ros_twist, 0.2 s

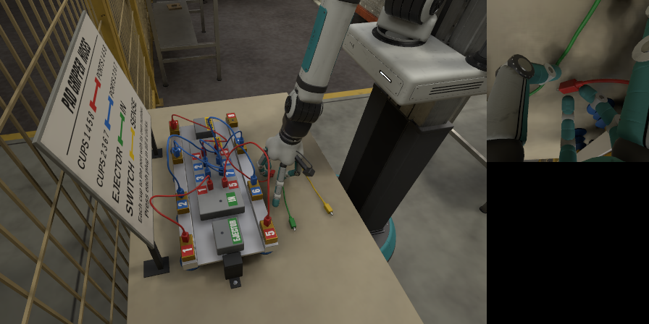R 451 172 20, 16 -10 -98, 81 -56 19, 34, tips 0 -27 145, 112 -37 130, 14 19 147, -14 20 147, -113 -37 129. Base. Camera 675 710 668, -16 -67 -73, -97 22 1

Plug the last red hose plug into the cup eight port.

twist: {linear: {x: 0.000, y: 0.000, z: 0.000}, angular: {x: 0.00, y: 0.00, z: 0.00}}
gripper: {position: 0.031}
thumb: {thumb_x: 0.000, thumb_y: 0.000, thumb_z: 0.000}
index: {index_x: 0.000, index_y: 0.000, index_z: 0.000}
middle: {middle_x: -0.012, middle_y: -0.014, middle_z: 0.001}
ring: {ring_x: 0.011, ring_y: -0.015, ring_z: 0.001}
little: {little_x: 0.000, little_y: 0.000, little_z: 0.000}
cmd_vel: {linear: {x: 0.000, y: 0.000}, angular: {z: 0.00}}
